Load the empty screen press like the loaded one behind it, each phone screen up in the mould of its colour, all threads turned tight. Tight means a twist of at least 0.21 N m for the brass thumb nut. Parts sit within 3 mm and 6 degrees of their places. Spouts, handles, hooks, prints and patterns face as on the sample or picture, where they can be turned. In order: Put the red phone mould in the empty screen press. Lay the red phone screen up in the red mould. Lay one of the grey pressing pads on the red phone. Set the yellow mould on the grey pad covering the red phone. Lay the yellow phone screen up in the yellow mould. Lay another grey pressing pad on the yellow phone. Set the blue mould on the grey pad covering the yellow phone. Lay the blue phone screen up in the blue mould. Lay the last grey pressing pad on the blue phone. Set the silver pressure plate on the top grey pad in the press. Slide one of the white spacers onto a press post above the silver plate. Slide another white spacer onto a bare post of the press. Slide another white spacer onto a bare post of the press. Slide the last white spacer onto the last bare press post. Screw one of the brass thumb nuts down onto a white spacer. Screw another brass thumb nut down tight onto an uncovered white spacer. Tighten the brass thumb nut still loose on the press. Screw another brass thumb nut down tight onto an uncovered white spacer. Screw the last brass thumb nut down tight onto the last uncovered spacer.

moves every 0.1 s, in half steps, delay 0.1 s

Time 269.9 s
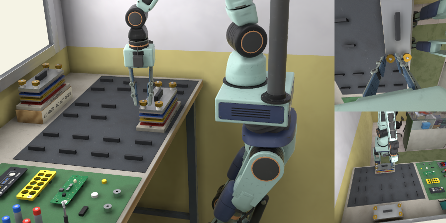C524 R471667648500600500600500495029e530532643

R500502500500548500500
R500502500501578502500
R500502500500600500500
R500502500500610500500
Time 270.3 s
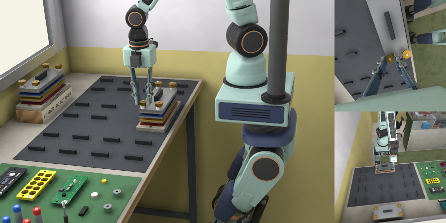C524 R471667647500600500593500463027e530532642

R500502500500610500500
R500500500500608500500
R500500500500610500500
R500500500500610500500e497502480
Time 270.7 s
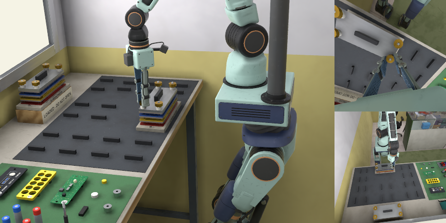C524 R471668648500600500534500406025e530532640

R500500500500612500500
R500500500500610500500
R500500500500610500500
R500500500501612502500
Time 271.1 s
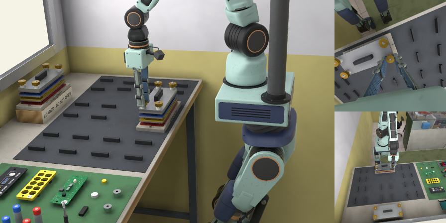C524 R471668648500600500454500411025e529533636

R500500500501612502500
R500500500500612500500e498504473
R500500500500612500500
R500500500500612500500
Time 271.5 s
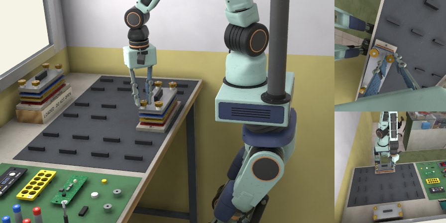C524 R471668648500600500404500473025e529533632

R500500500500612500500
R500500500500612500500
R500500500500610500500e496510460
R500500500501588502500
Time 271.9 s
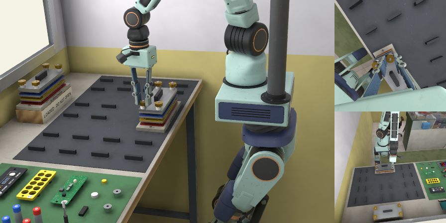C524 R471668648500600500411500545025e529535626

R500500500503566501500
R500500500502534499500
R500500500500512500500
hold
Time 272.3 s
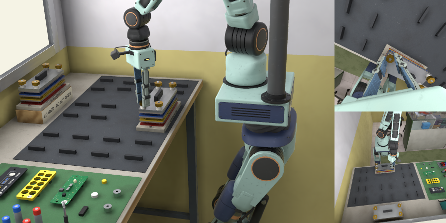C524 R471668647500600500451500587026e528536620

hold
R500500500500520500500
R500500500500540500500
R500500500500548500500
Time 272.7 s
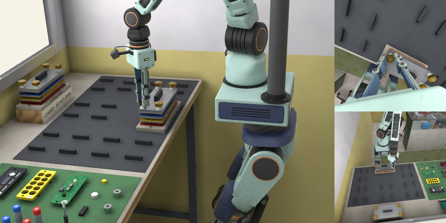C524 R471668648500600500457500590027e528537620

R500500500500546500500
R500500500500528500500
hold
hold
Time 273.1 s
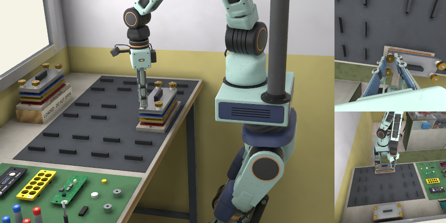C524 R471668647500600500486500599027e528538616

R500500500500522500500
R500500500500544500500
R500500500500552500500
R500500500500550500500
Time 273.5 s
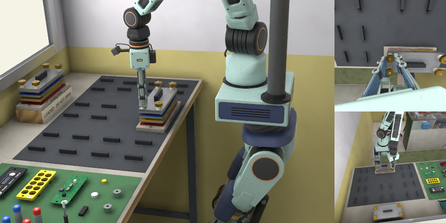C524 R471668647500600500503500600026e527539614

R500500500502532499500
hold
hold
R500500500500502500512
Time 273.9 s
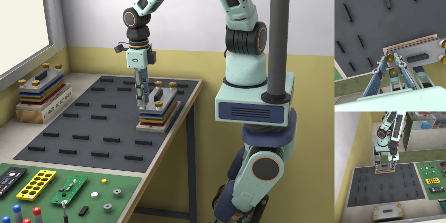C524 R471668647500600500526500597026e527541610

hold
hold
hold
hold
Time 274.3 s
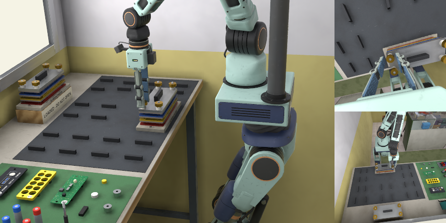C524 R471668647500600500527500596038e527541610

hold
R501492502500492500500
R500484500500482500500
R500476500500470500500
R500472500500458500500
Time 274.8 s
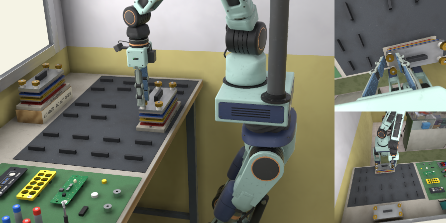C524 R471666648500600500520500598038e528540611

R504478500500454500500
R510488496500454500500
R516496495500452500500
R520500495500452500500
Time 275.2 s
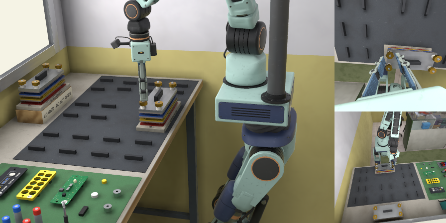C524 R472661647500600500488500599038e534536617

R524500493499452498500
R524500493500454500500
R526502493500454500500
R526500493500454500500
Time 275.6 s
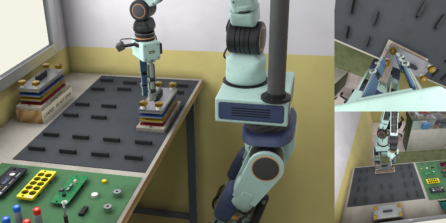C524 R477661646500600500453500588038e539532625

R524500493500454500500
R522500494499454498500
R517500494499454498500
R512502497500454500500
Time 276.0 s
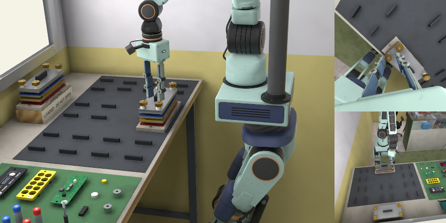C524 R482661645499600500428500569038e544529635

R506508499500454500500
R502514499500452500500
R500522500502454499500
R501524502502456499500
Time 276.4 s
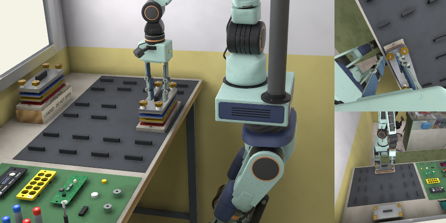C524 R484663644500600500406500535038e544529637

R500520500500466500500
R500514500498476501479
R500508500500486500500
R500502500500494500500
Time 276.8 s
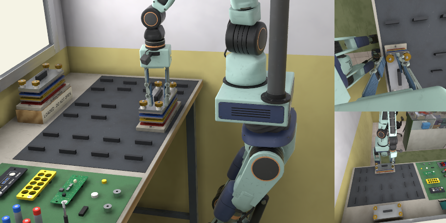C524 R484667644500600500400500509038e540530633

hold
hold
hold
hold
R500500500500526500500
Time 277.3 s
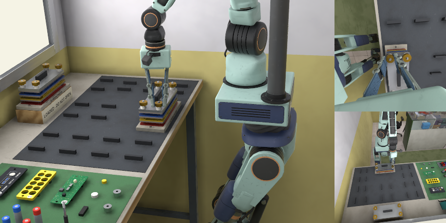C524 R484668644500600500400500506025e540530632

R500500500500550500500
R500500500500540500500
hold
hold
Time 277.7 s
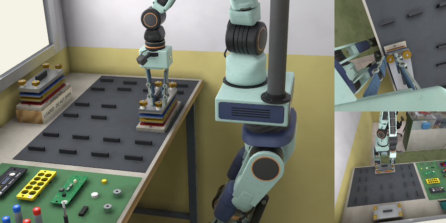C524 R484668644500600500404500529027e540531631

R500500500500502500511
hold
hold
hold
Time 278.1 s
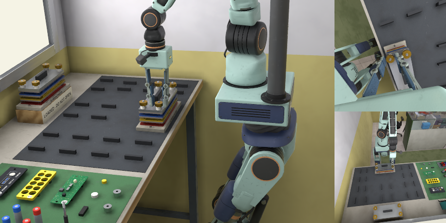C524 R484668644500600500405500530037e540531631

hold
hold
R498478501
R496454505
R487434517
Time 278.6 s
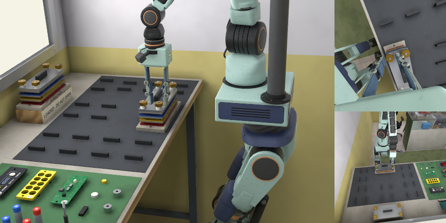C524 R484664644500600500405500530038e541530633

R474426535500500500540
R458434558500500500540
R449446574502500499540e476504454
R446454576502500499540e449510417
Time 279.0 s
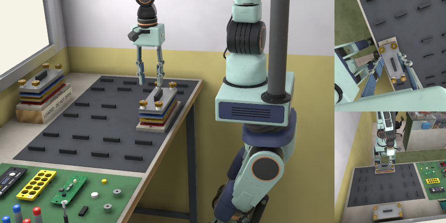C524 R478650654500600499405500530055e549528647

R443456575502500499540e437516428
R452466567500500500540e442518458
R462472556500500500540
R475480536501500502534
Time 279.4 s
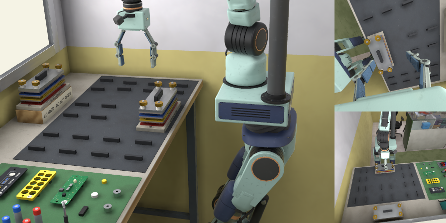C524 R466641669500600499405500530111e537531633

R483488522
R492496510
hold
R500500500
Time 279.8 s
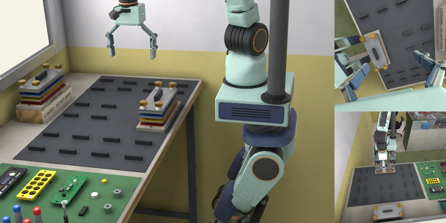C524 R463639673500600500405500530138e532533632

hold
hold
hold
hold
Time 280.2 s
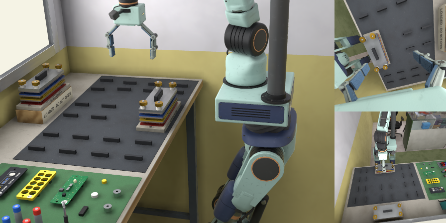C524 R463639673499600500405500530138e532532632

hold
hold
hold
hold
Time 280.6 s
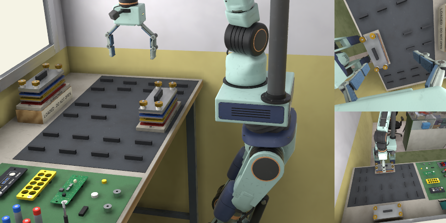C524 R463639673499600500405500530138e532532632

done
